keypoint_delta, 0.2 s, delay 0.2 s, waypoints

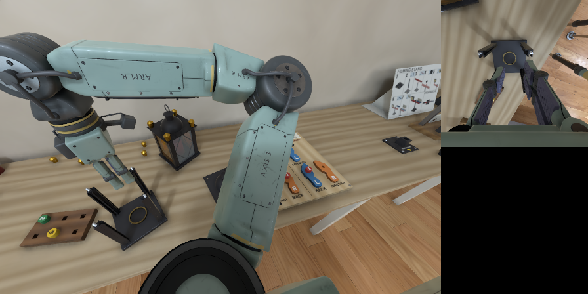R -250 312 219, 1 100 -1, 61 -1 -79, 34. Base. Camera 570, 0 71 71, 100 0 0

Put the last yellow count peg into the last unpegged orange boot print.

R382510470488499492504501508 B500500500
